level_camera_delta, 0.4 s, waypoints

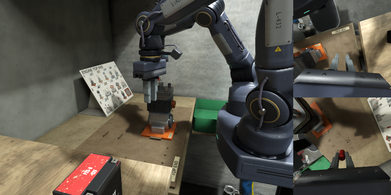R 59 203 1024, -1 100 0, -68 -1 73, 19. L 10 191 577, 0 100 0, -63 0 -78, 21. Base. Camera 1242, 0 31 95, 100 1 0

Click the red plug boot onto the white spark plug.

R501416379500500500490 L500500500 B500500500
